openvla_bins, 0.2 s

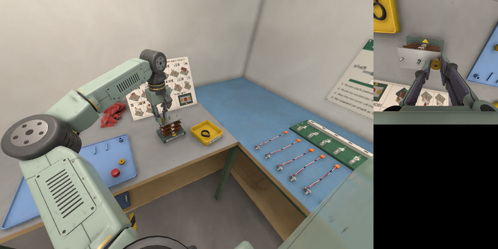R -115 -31 642, 0 76 66, -77 42 -49, 22. Base. Camera 1319, 0 -76 -65

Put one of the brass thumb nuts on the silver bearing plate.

128 129 127 128 197 188 18 128 128 128
